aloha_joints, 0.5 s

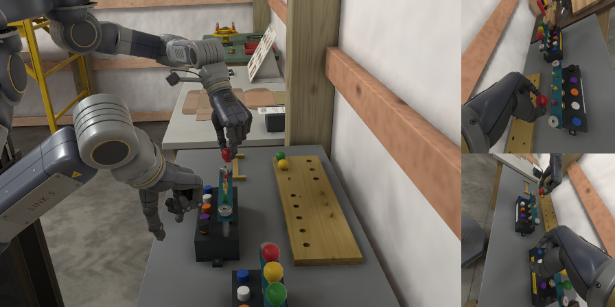R joints 85 49 -62 110 85 -101 -46, 364 -295 214, 0 0 -100, 47 88 0, 21, tips 15 22 124, 15 72 125, 6 43 74, -10 40 66, -21 39 60. L joints 40 71 -87 104 71 -60 3, 454 30 188, 0 0 -100, -50 86 0, 13, tips 16 -27 124, 15 -65 125, 7 -44 63, -11 -43 56, -22 -42 51. Torso joints 677. Base. Camera 482 -848 598, -2 90 -43, 100 1 -4
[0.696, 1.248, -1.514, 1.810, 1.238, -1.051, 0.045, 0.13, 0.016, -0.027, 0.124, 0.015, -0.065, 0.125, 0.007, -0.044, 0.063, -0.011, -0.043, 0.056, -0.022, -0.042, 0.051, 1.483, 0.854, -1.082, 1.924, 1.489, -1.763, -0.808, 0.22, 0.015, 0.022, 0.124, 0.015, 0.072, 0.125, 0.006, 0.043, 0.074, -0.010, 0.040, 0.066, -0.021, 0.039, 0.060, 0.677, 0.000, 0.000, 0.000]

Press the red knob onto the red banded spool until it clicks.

[0.685, 1.218, -1.543, 1.827, 1.186, -1.038, 0.083, 0.00, 0.018, -0.054, 0.115, 0.019, -0.040, 0.115, 0.007, -0.045, 0.063, -0.011, -0.043, 0.056, -0.021, -0.041, 0.052, 1.484, 0.854, -1.082, 1.924, 1.489, -1.763, -0.808, 0.22, 0.015, 0.022, 0.125, 0.015, 0.072, 0.125, 0.006, 0.044, 0.074, -0.010, 0.040, 0.066, -0.021, 0.039, 0.059, 0.677, 0.000, 0.000, 0.000]
